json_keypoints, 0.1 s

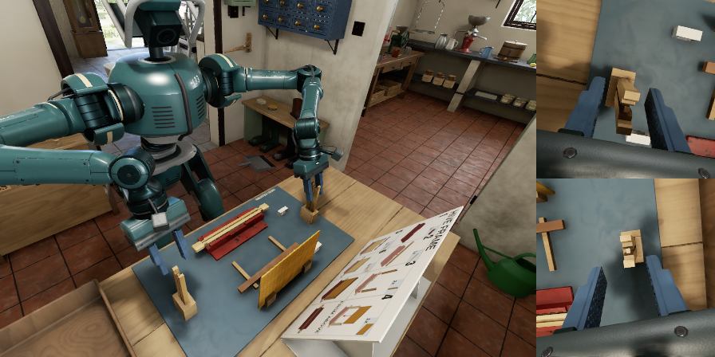R 470 -271 173, 33 1 -94, 0 -100 -1, 40. L 529 182 125, 34 -3 -94, -8 -100 0, 40. Base. Camera 811 -415 648, -50 63 -60, 75 66 7
{"right": {"points": [429.4, -272.0, 286.0, 469.5, -240.9, 173.1, 469.5, -300.9, 172.6]}, "left": {"points": [487.5, 185.4, 237.3, 526.1, 151.9, 124.7, 531.0, 211.9, 124.6]}, "base": [0.0, 0.0, 0.000]}

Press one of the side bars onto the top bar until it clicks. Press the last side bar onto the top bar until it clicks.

{"right": {"points": [442.3, -270.6, 262.8, 484.7, -243.8, 149.8, 480.6, -303.6, 149.9]}, "left": {"points": [487.5, 185.4, 237.4, 526.1, 151.9, 124.8, 531.0, 211.9, 124.7]}, "base": [-0.2, 0.0, 0.000]}
